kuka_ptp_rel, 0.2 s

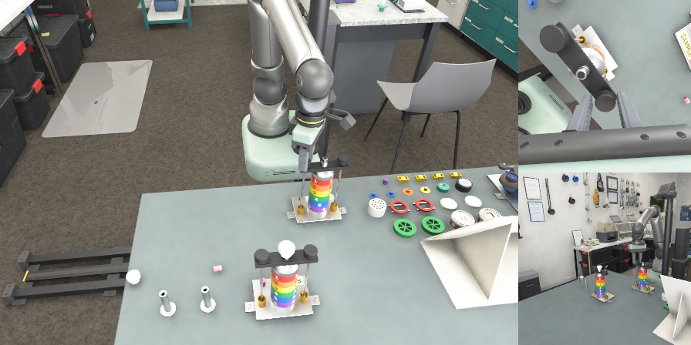R joints -57 13 43 104 -9 66 133, 4 445 201, 0 0 -100, 50 87 0, 34. Torso joints 438. Camera 188 1133 789, -7 -74 -66, -100 10 0

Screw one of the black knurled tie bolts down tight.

PTP_REL {A1 3.26, A2 0.68, A3 4.00, A4 0.01, A5 -1.14, A6 0.18, A7 -16.96}
